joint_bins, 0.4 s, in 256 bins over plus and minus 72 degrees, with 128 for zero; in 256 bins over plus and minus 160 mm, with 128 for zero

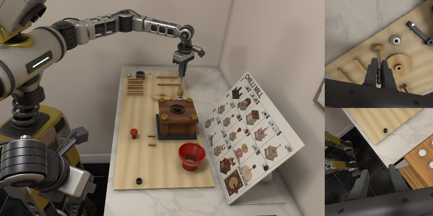R joints 113 78 -107 107 -58 77 -57, 397 -282 220, 5 50 -86, 100 -9 0, 42. L joints 91 66 -95 67 -88 87 -24, 478 500 127, 0 0 -100, -42 -91 0, 9. Torso joints 475. Camera 647 -587 706, -19 79 -58, 96 27 6

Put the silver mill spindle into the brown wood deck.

128 128 128 128 128 129 128 97 146 124 124 135 132 142 139 0 126
